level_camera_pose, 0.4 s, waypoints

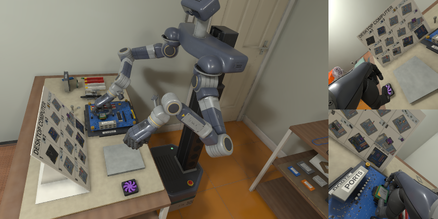R -253 752 916, 0 100 -5, -94 -2 -35, 20, tips 17 22 107, 17 70 108, 6 44 65, -10 41 58, -21 41 52. L -28 616 582, 0 100 0, 94 0 35, 10, tips 18 -29 107, 17 -64 108, 6 -44 74, -10 -40 66, -22 -39 59. Base. Camera 797, 8 58 81, 99 -14 0
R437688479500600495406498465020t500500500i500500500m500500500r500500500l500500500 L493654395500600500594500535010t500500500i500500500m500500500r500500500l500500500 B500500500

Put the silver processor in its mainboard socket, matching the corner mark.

R437688479500600494406498465005t500503499i501495498r500499501
